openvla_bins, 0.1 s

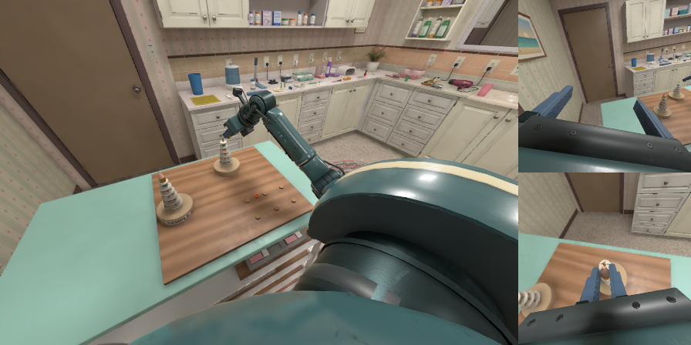R -115 -147 648, -59 22 77, 60 -52 61, 17. L -479 107 -55, -38 -54 75, 87 8 49, 110. Base. Head -43 40. Camera 1362, 0 -77 -64

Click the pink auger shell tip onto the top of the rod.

126 127 129 128 128 128 32 128 128 128 128 128 128 255 128 128 128 128 128
